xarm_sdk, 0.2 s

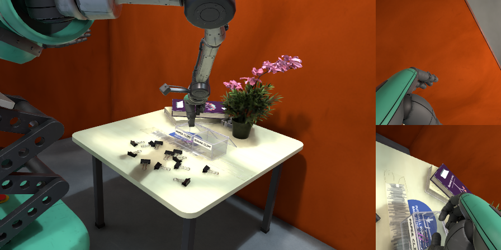R 608 -175 503, 16 7 -99, 62 77 15, 12, tips 17 28 106, 17 66 108, 6 43 74, -9 40 66, -22 39 60. L 492 347 745, 45 -88 16, -87 -47 -15, 96, tips 15 12 123, 21 -106 124, 4 -106 125, -13 -107 122, -28 -104 102. Camera -134 -839 903, 68 62 -38, 69 -72 7
right.set_servo_cartesian([608.2, -175.0, 503.3, 171.3, 4.4, 140.2])
right.set_gripper_position(108)
right.move_thumb(17.1, 27.6, 106.3)
right.move_index(17.5, 66.2, 107.9)
right.move_middle(6.4, 43.2, 74.1)
right.move_ring(-9.5, 40.4, 65.9)
right.move_little(-21.6, 39.3, 59.5)
left.set_servo_cartesian([492.1, 346.8, 745.4, -43.2, -77.1, 161.1])
left.set_gripper_position(850)
left.move_thumb(15.1, 12.0, 123.1)
left.move_index(21.1, -105.6, 124.2)
left.move_middle(4.0, -106.2, 125.3)
left.move_ring(-12.5, -106.9, 121.5)
left.move_little(-28.1, -104.4, 102.2)

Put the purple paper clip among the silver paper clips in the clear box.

right.set_servo_cartesian([585.6, -177.1, 525.4, 165.6, 11.1, 138.9])
right.set_gripper_position(150)
right.move_thumb(17.1, 25.6, 106.3)
right.move_index(17.5, 68.2, 107.9)
right.move_middle(6.3, 43.5, 73.7)
right.move_ring(-9.5, 40.5, 65.5)
right.move_little(-21.4, 39.2, 59.0)
left.set_servo_cartesian([491.9, 346.6, 745.8, -43.4, -77.1, 161.3])
